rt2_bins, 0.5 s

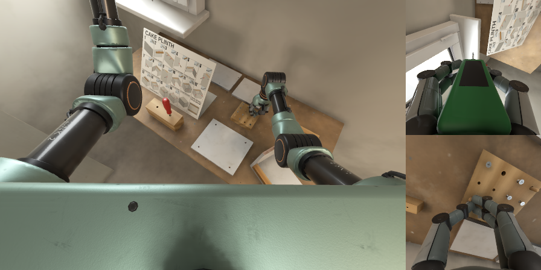R 586 -270 45, 0 0 -100, 14 99 0, 0, tips 0 -6 144, 12 5 146, -12 5 146. L 738 196 532, 68 -2 -73, -61 53 -59, 35, tips 0 26 145, 12 -26 146, -12 -26 146. Base. Camera 117 1 785, 42 0 -91, 1 -100 0

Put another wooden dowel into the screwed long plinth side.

0 127 128 131 128 127 111 222 128 118 129 128 138 128 128 138 128 128 128 128 128 128 128 214 128 128 128 128 128 128 128 128 128 128 128 128
